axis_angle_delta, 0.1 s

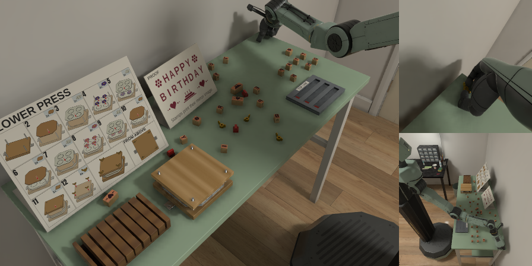R 874 -138 -2, 27 12 -96, 46 -89 2, 5, tips 23 38 129, 24 72 131, 8 52 89, -14 48 80. Base. Camera -182 921 823, 60 -41 -69, -57 -82 -1

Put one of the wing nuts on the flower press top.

position: 0.0 0.0 0.0; gripper: 0.0; thumb: 0.0 0.2 0.0; index: 0.1 -0.5 0.0; middle: 0.0 0.0 0.0; ring: 0.0 0.0 0.0
base: 0.0 0.0 0.0
